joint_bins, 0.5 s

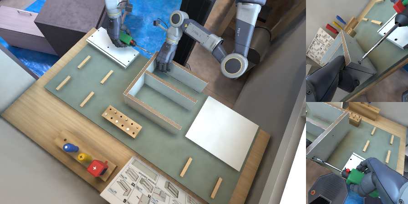R joints 77 67 -114 118 60 -61 54, 327 -159 116, -41 30 -86, 91 5 -41, 35, tips 15 20 125, 20 70 125, 4 70 125, -13 70 122, -28 69 109. L joints 25 47 -119 112 4 -102 94, 322 60 68, 2 18 -98, -100 2 -2, 10, tips 4 -31 123, 20 -55 125, 4 -55 124, -13 -55 121, -29 -55 109. Torso joints 683. Base. Camera 786 240 840, -33 -14 -93, -55 83 7

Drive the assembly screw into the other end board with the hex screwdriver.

136 131 127 127 134 131 118 54 128 128 128 128 128 128 128 128 128 128 127 128 128 128 128 127 128 129 128 128 127 128 0 128 128 128 128 128 128 128 128 128 128 128 128 128 128 128 128 128 128 128
